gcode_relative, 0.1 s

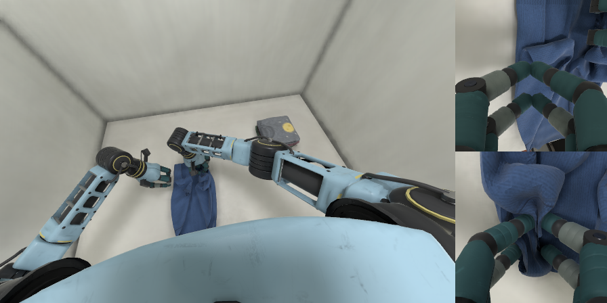R 419 48 827, -10 -21 -97, -3 98 -21, 0, tips 18 -2 132, 19 14 131, -19 18 131, -19 -18 131. L 365 191 890, 0 -31 -95, 1 -95 31, 0, tips 19 6 130, 19 -8 130, -19 -6 130, -19 8 130. Base. Camera 119 -11 1480, 49 -10 -87, -19 -98 0

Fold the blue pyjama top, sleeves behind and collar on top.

T1 G91 G1 X0.4 Y-0.3 Z1.6 A0.4 B-0.3 C0.0 S0.0
